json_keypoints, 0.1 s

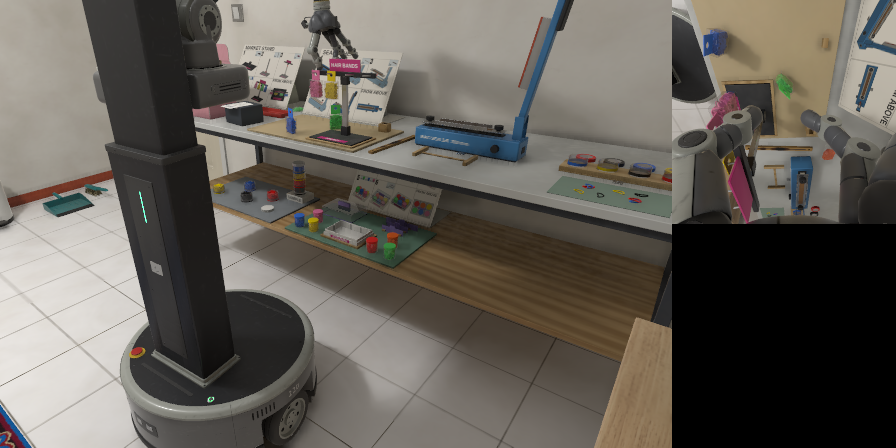R 689 48 1029, 0 -8 -100, 99 -16 1, 44, tips 0 -37 176, 30 127 155, 0 30 178, -30 126 155. Base. Camera -726 -960 1211, 74 51 -43, 56 -83 -2
{"arm": {"points": [688.8, 58.0, 1148.2, 657.0, 53.1, 1028.3, 720.1, 43.0, 1029.0], "thumb": [0.0, -37.2, 176.0], "index": [30.3, 126.6, 155.1], "middle": [0.0, 30.0, 178.0], "ring": [-30.3, 126.3, 155.3]}, "base": [0.0, 0.0, 0.000]}

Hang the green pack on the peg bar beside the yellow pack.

{"arm": {"points": [700.3, 50.4, 1117.1, 666.2, 55.8, 997.7, 723.8, 27.7, 997.2], "thumb": [0.0, -36.9, 176.0]}, "base": [0.1, 0.0, 0.000]}
